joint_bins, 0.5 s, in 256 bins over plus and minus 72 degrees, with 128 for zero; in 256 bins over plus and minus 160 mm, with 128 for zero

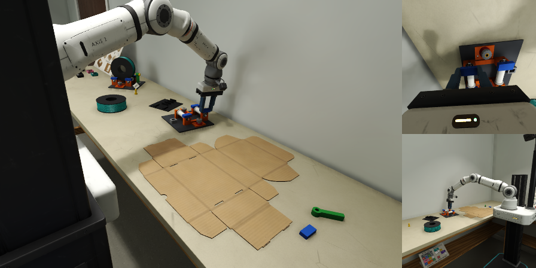R joints 77 67 54 10 60 105, 259 -690 887, 15 4 -99, 11 99 6, 38. Torso joints 571. Base. Camera -512 -5 1294, 67 -58 -46, -63 -77 5

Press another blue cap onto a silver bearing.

128 128 129 128 127 128 0 128 128 128 128
